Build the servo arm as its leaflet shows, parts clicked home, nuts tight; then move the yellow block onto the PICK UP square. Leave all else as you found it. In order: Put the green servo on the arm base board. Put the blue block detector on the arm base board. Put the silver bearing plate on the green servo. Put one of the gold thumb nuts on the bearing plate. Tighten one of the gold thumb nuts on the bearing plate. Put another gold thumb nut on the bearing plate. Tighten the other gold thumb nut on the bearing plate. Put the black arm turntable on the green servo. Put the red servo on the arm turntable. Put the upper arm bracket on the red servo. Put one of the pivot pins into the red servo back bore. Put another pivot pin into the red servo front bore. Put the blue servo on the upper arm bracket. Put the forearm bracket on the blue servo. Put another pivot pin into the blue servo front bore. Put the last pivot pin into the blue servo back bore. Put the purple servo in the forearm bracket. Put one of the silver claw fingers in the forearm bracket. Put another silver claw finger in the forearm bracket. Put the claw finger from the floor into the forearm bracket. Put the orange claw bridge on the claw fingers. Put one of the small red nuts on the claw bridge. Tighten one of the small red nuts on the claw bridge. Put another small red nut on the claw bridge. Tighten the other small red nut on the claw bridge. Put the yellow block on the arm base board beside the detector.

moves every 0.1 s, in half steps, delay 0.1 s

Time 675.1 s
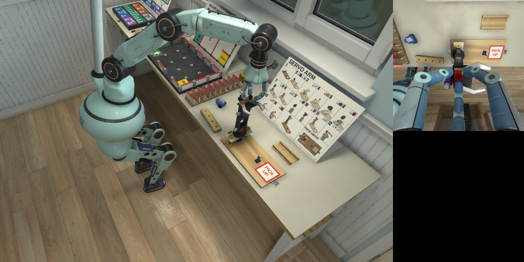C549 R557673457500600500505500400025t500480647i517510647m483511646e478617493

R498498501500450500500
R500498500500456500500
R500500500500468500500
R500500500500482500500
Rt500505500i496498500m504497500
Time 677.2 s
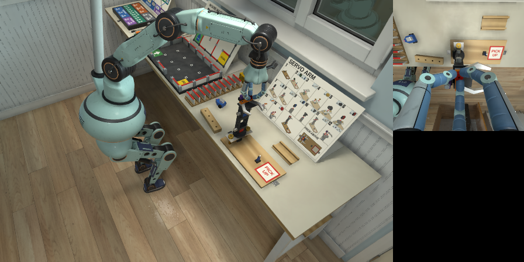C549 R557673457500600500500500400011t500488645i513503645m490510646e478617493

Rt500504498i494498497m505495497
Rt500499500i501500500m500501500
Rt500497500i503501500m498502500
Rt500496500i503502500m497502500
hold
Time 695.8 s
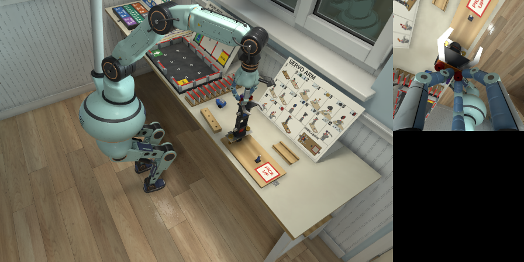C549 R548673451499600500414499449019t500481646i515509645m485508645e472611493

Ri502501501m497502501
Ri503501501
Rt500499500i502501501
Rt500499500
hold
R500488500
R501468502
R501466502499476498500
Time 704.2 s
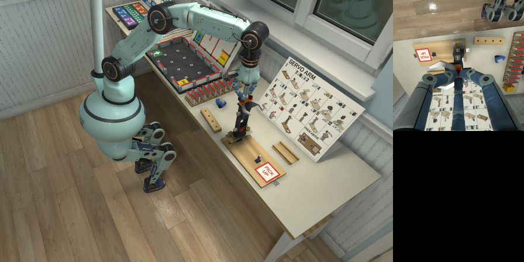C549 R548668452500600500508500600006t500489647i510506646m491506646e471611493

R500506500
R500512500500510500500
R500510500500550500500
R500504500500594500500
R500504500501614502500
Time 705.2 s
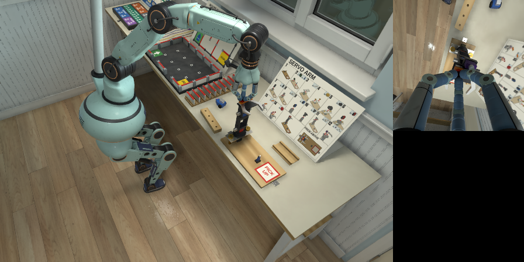C549 R548670452500600500597500523006t500489647i510506646m491506646e471611494

R500502500500620500500
R500504500500620500500
R500504500502620499500m498499500
R500504500502620499500
R500504500500620500500m498498501
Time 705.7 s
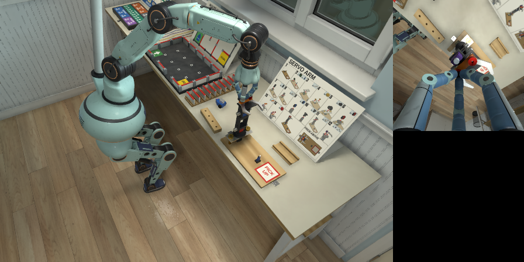C549 R548670451500600500563500422006t500489647i510506646m491507647e471611494

R501502502501618502500
R501502502501618502500m498498501
R502504499500618500500
R500504500500620500500
R501502502500620500500m497498501
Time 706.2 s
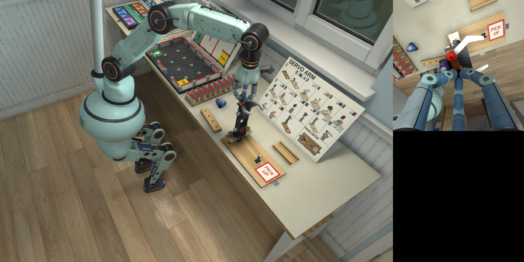C549 R548670451500600500458499409006t500489647i510506646m491506647e472611494

R502502501500618500500
R502502499500620500500
R500502500500620500500
R500502500500612500500
R500496500500568500500m500501500
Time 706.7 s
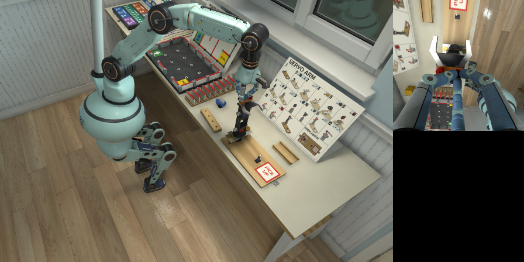C549 R548670452500600500400500499007t500489647i510505646m489504647e472611494

R500490500500516500500m501501500
R500492500500454500500
R500496500500406500500m502501499
R500500500500384500500
R500500500500382500500
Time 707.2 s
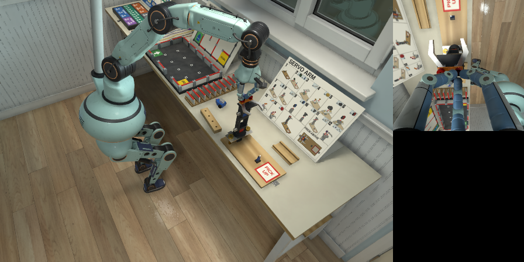C549 R548668452500600500400500494007t500489647i510506646m490505647e472611493

R500500500500382500500
R500500500500380500500
R500500500499380498500
R500500500499382498500
R500500500500382500500
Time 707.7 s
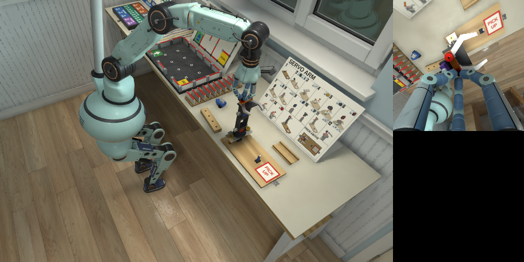C549 R548668452500600499462500407006t500489647i510506646m491505646e471611494

R500500500500382500500
R500500500500380500500
R500500500500382500500
R500500500500382500500
R500500500500382500500
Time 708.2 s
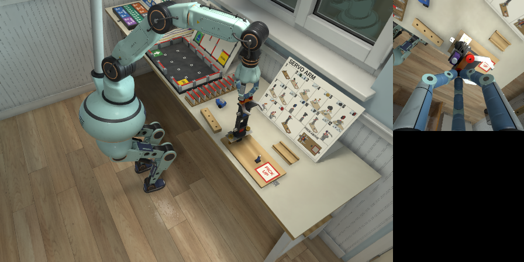C549 R548668452501600500567499426006t500489647i510506646m491505646e471611494

R500500500500380500500
R500500500500380500500
R500500500500382500500
R500500500500382500500
R500502500500380500500
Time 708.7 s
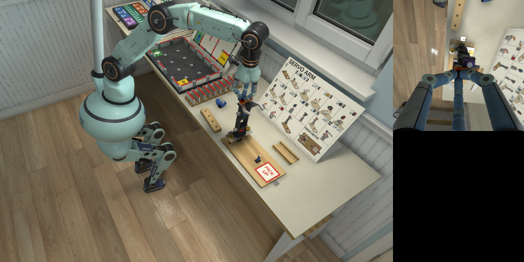C549 R548668452500600500596500527006t500489647i510506646m491505646e471611493

R500502500500382500500
R500500500499382498500
R500498500499390498500
R500498500500432500500
R500500500500476500500
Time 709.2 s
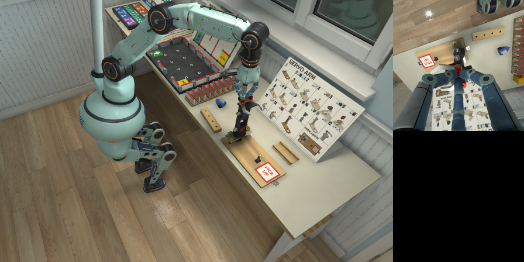C549 R548668452500600500519500598006t500489647i510506646m491505646e471611493

hold
hold
R500508500
R500514500500508500500
R500510500500550500500
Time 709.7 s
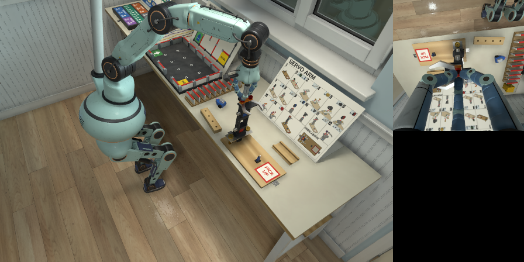C549 R548669452500600500509500600006t500489647i510506646m491505646e472611493

R500504500500594500500
R500504500501614502500
R500504500501620502500
R502502499501620502500m499500500
R500502500500620500500m499500501
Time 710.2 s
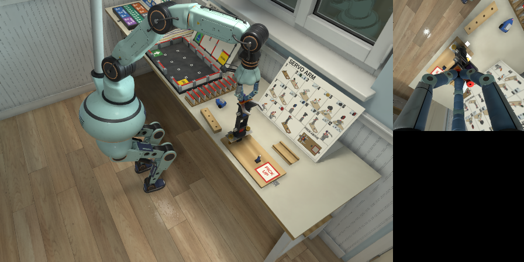C549 R548670452500600500578500563006t500489647i510505646m491506646e471611494

R500504500500620500500
R500502500500620500500
R500504500501620502500m498499501
R500504500502620501500
R500504500502618499500
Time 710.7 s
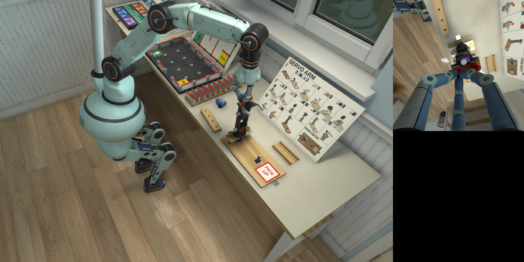C549 R548670451500600500590500457006t500489647i510506646m491506647e471611494

R500504500500620500500
R501504502500620500500
R501504502500620500500m498498500
R500504500501618502500
R500504500501620502500m497498501
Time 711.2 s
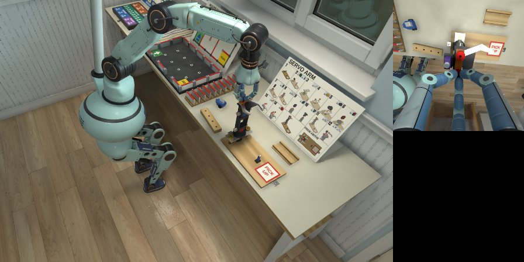C549 R548670451500600499501499400006t500489647i510506646m491506646e471611494

R502502499500620500500
R501502502500620500500
R500502500500618500500
R500502500500618500500m501500500
R500502500500618500500
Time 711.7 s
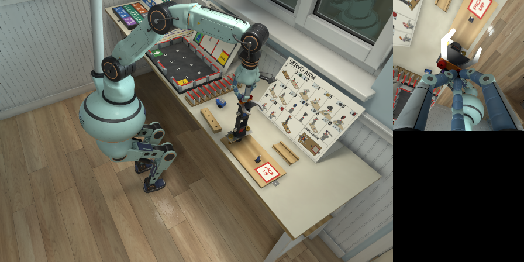C549 R548670452500600500410500456007t500489647i510505646m488505647e471611494

R500502500500612500500i499501501
R500496500500570500500m501500499
R500490500500516500500m502500499
R502492499500454500500
R500498500500406500500m501501500
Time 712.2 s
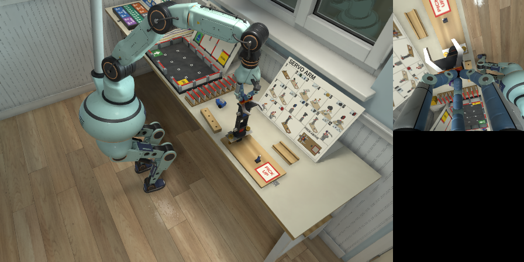C549 R548669451500600500404500527006t500489647i509506647m490505647e471611494

R500500500500384500500i500500499
R500500500500382500500
R500500500500382500500
R500500500500382500500
R500500500500382500500
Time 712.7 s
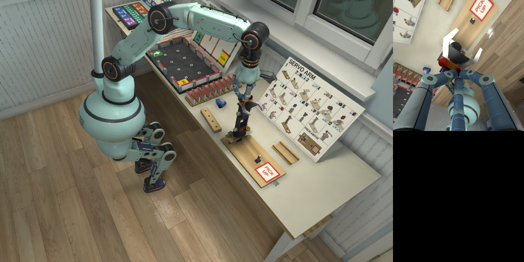C549 R548669451500600500426500433006t500489647i509506646m491506647e472611493

R500500500500380500500
R500500500500382500500
R500500500502384499500
R500500500502380499500
R500500500499382498500
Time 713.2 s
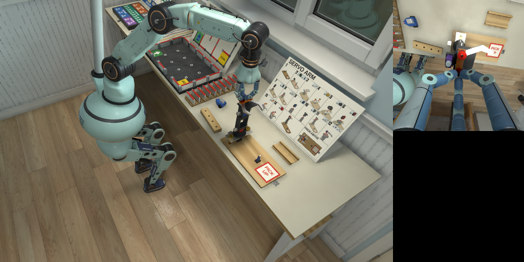C549 R548668452500600500528500404006t500489647i509506646m491506647e472611493

R500500500499382498500
R500500500500382500500
R500500500500382500500
R500500500500382500500
R500500500500382500500
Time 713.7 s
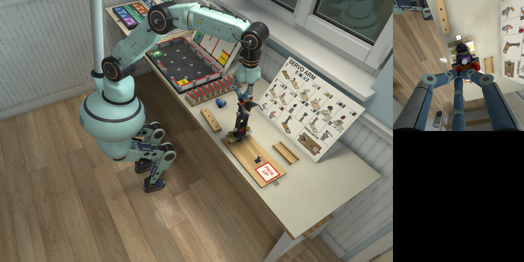C549 R548669451500600500596500473006t500489647i509506646m491506647e471611493

R500500500500382500500
R500500500500382500500
R500500500499382498500
R500500500499382498500
R500500500500390500500
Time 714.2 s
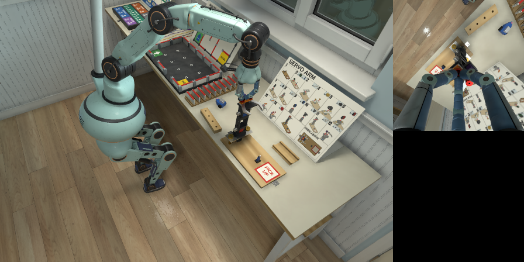C549 R548669452500600501558499581006t500489647i509506646m491506647e472611493

R500500500500430500500
hold
hold
hold
R500508500
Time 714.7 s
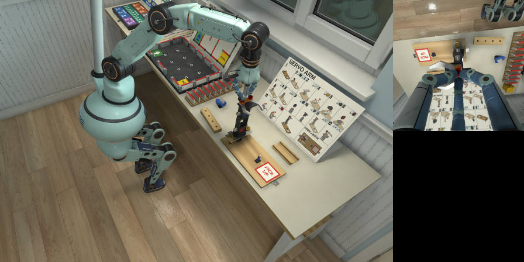C549 R548668452500600501509499600006t500489647i509506646m491506647e472611493

R500514500500508500500
R500510500500548500500
R500504500500594500500
R500504500501616502500m499500500
R500504500501620502500
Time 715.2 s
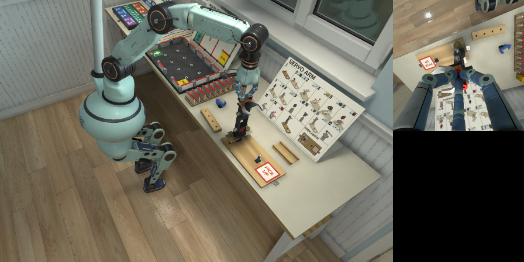C549 R548670452500600500543499590006t500489647i509506646m491506646e471611493

R502504499500618500500m499499500
R500502500500620500500
R500502500501620502500m499499501
R500504500501620502500m499499501
R500504500500618500500
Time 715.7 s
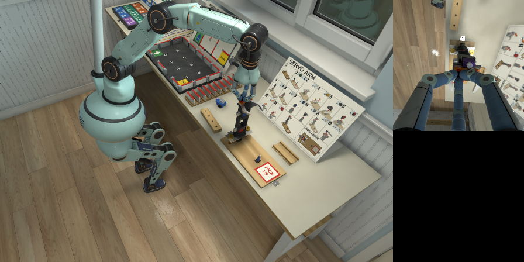C549 R548670452500600500600500500006t500489647i509506646m491506646e471611494

R500504500500618500500m498499501
R500504500502618499500
R501504502502618499500
R501504502501620502500
R500504500501618502500
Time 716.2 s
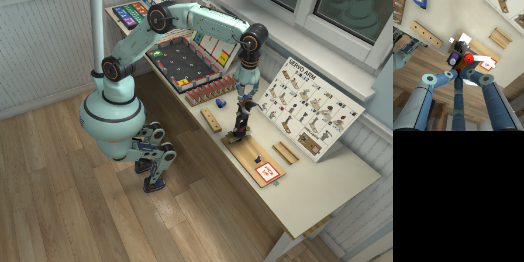C549 R548670451501600500554500416006t500489647i509506646m491506647e471611494

R500504500500618500500
R501504502500620500500m497499501
R502504501500620500500
R502504499500618500500
R500504500500618500500
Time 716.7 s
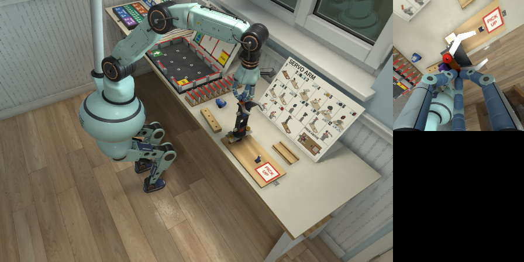C549 R548670451500600499438499421006t500489647i509506646m491505646e471611494

R500504500500618500500
R502502501500620500500
R502502501500612500500
R500496500500570500500m500501500
R500490500500516500500i500500501
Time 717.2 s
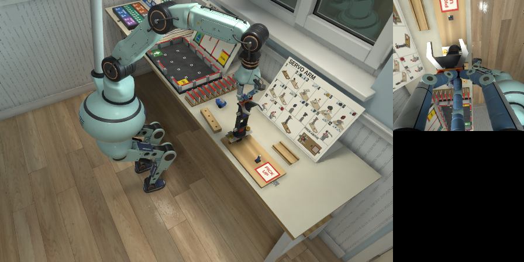C549 R548670452500600500402500519007t500489647i510505646m489505647e471611494

R500492500500454500500m502501500
R500498500500406500500m501500499
R500500500500386500500
R500500500500382500500
R500500500500382500500
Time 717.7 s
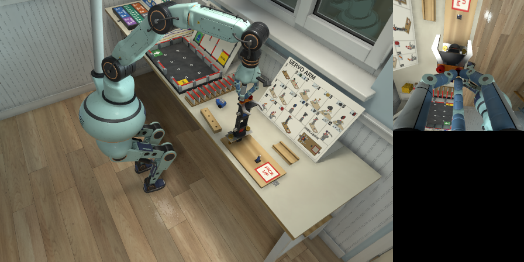C549 R548669452500600500402500482007t500489647i510506647m490505647e471611494

R500500500500380500500
R500500500500380500500
R500500500500380500500
R500500500502382499500
R500500500502382499500
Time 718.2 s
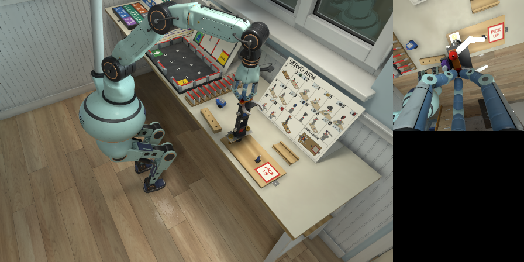C549 R548669452500600499484499401006t500489647i510506647m490505646e471611494

R500500500500382500500
R500500500500384500500
R500500500500382500500
R499500498499382498500
R500500500499382498500
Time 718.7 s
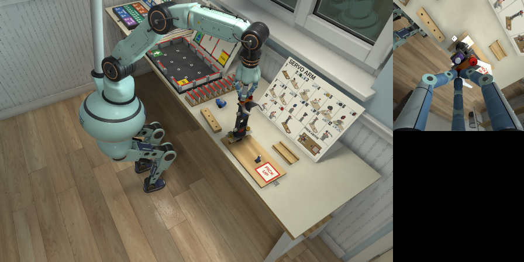C549 R548669452500600500582500443006t500489647i510506647m490505646e472611493

R500500500500382500500
R500500500500382500500
R500500500500382500500
R500500500500382500500
R500500500500380500500
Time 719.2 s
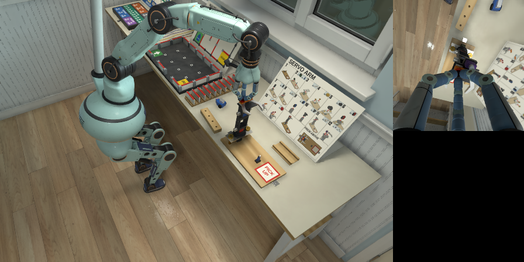C549 R548669452500600500588500548006t500489647i510506647m490505646e471611493

R500500500500382500500
R500500500499390498500
R500500500499430498500
hold
hold
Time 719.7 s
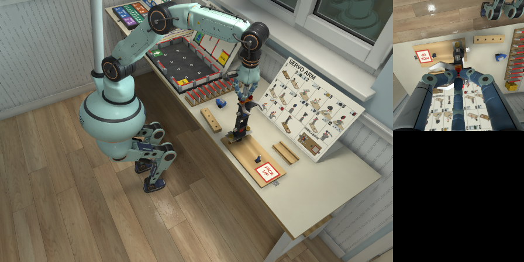C549 R548669452500600501510499599006t500489647i510506647m490505646e471611493

hold
R500508500
R500514500500508500500
R500510500500550500500
R500504500500594500500
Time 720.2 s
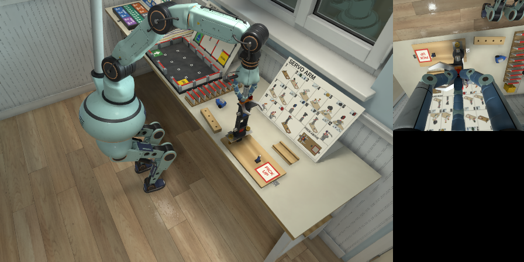C549 R548670452500600500510500600006t500489647i510506647m490505646e471611493

R502504499501614502500i500500499
R502504499501618502500m500500501
R502504499500620500500
R500502500500622500500i499501500
R500504500501620502500
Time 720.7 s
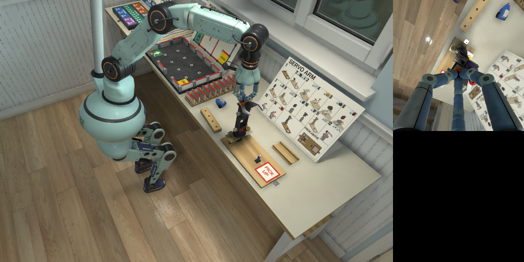C549 R548670451500600500590500544006t500489647i510505646m491505646e471611494

R500504500501618502500
R500504500500620500500
R500504500500620500500
R500504500502620499500
R500504500502620499500
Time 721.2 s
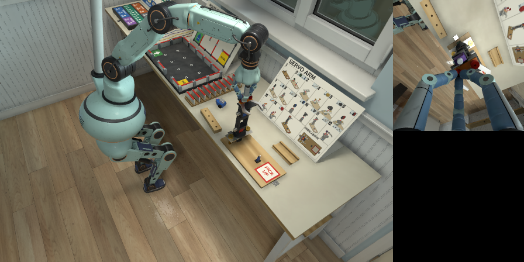C549 R548670451500600499579500438006t500489647i509506646m491506647e471611494

R501504502500620500500m498499501
R501504502501620502500
R501504502501620502500
R500504500500620500500i500499500
R500504500500620500500
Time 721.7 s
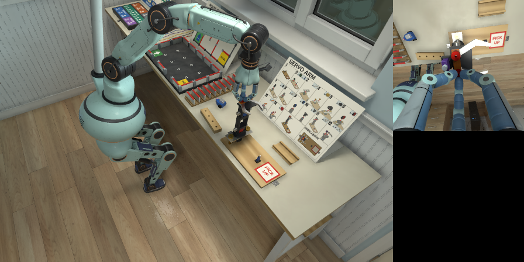C549 R548670451500600500479500402006t500489647i509506646m492506647e472611494

R502504501500618500500m497499500
R502504501500618500500
R502504499500618500500
R500502500500620500500m498499501
R500502500500612500500
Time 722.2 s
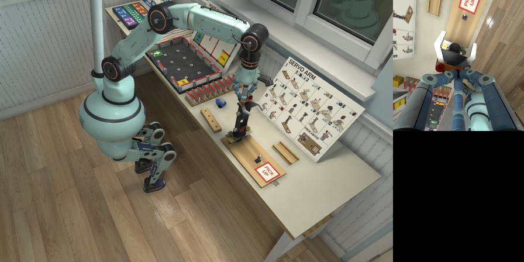C549 R548670451500600500403500476007t500489647i510505646m489505646e471611494

R500496500500570500500m501500500
R500490500500518500500
R502492499500456500500
R500498500500406500500
R500500500500384500500
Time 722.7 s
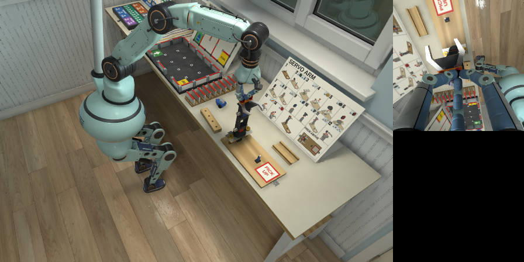C549 R548669451500600500401500514006t500489647i509505646m489505647e471611493

R500500500500382500500m501500500
R500500500500382500500
R500500500500382500500
R500500500500384500500
R500500500500382500500
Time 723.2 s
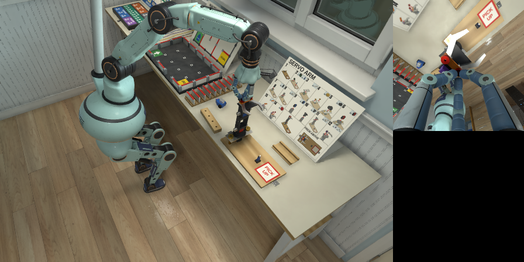C549 R548669451500600499443499418006t500489647i509505646m490505647e471611494

R500500500502380499500
R500500500502382499500
R500500500500382500500
R500500500499382498500
R500500500500382500500
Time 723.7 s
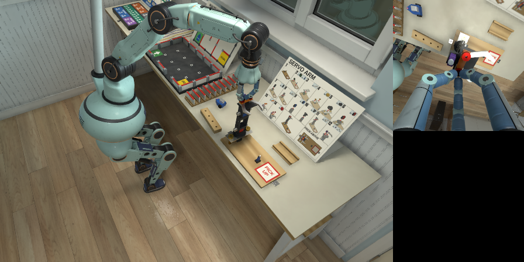C549 R548669451500600500549500413006t500489647i509505646m490505647e471611493

R500500500500382500500
R500500500500380500500
R500500500500380500500
R500500500500382500500
R500500500500382500500
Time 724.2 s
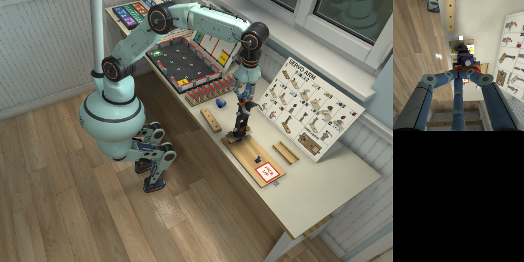C549 R548669452500600500600500506006t500489647i509505646m490505647e472611493

R500500500499382498500
R500500500499382498500
R500500500500382500500
R500500500500390500500
R500500500500432500500
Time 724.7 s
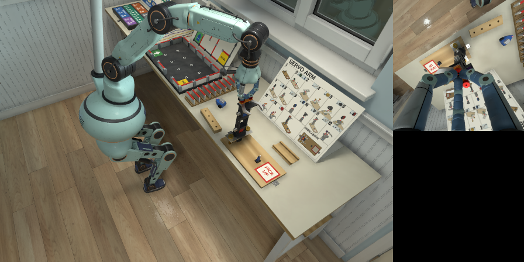C549 R548669452500600500538500592006t500489647i509505646m490505647e472611493

R500500500500476500500
hold
hold
R500508500
R500514500500508500500
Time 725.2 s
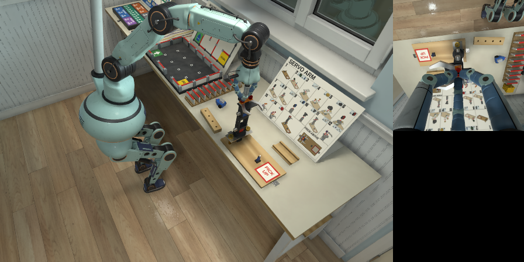C549 R548669451500600501509499600006t500489647i509505646m490505647e472611493

R500510500500550500500
R500504500500594500500
R500504500500614500500i500501500
R500506500501620502500
R500504500501620502500
